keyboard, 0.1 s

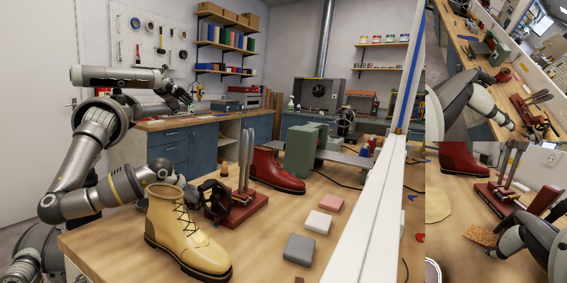R -42 426 803, 3 91 41, 100 0 -8, 19, tips 13 17 104, 13 60 105, 5 37 60, -8 34 53, -18 33 49. L -139 77 1201, 33 39 -86, -83 -30 -46, 81, tips 13 10 103, 18 -89 104, 3 -89 105, -11 -90 102, -24 -88 86. Camera 441, 1 23 97, 100 -5 0

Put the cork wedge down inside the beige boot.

R> x15 thumb 0 2 0 index 0 -1 0 ring 0 0 -1
